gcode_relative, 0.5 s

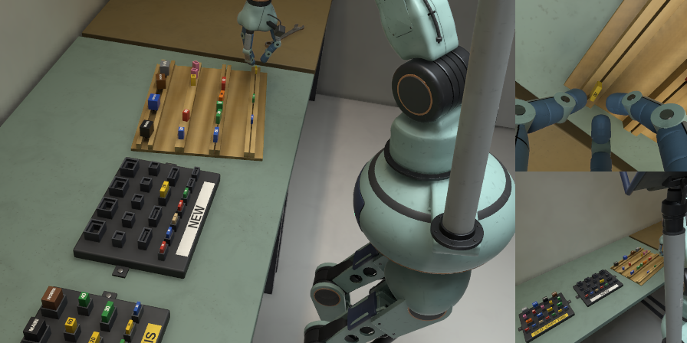R 364 -311 66, 0 0 -100, 96 27 1, 17, tips 0 -23 146, 12 7 147, -12 7 146. Base. Camera 150 1034 864, 10 -75 -65, -98 -19 7

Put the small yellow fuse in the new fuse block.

G91 G1 X0.4 Y-1.4 Z-7.3 A0.0 B0.0 C0.0 S17.2
